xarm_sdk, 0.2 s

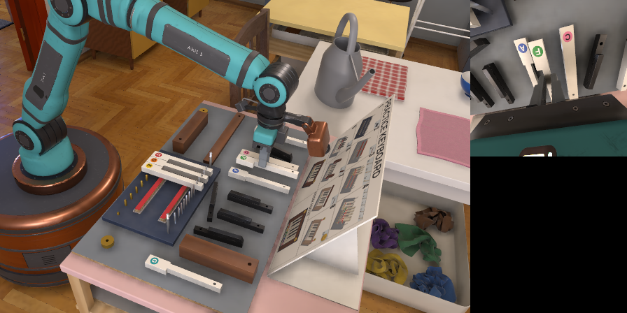R 890 45 59, 0 0 -100, -13 99 0, 11. Camera 1153 -713 731, -32 70 -64, 88 47 8
arm.set_servo_cartesian([889.6, 44.8, 58.9, -180.0, 0.0, -172.7])
arm.set_gripper_position(87)

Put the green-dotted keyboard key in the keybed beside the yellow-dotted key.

arm.set_servo_cartesian([864.2, 19.3, 116.4, -180.0, 0.0, -172.8])
arm.set_gripper_position(2)
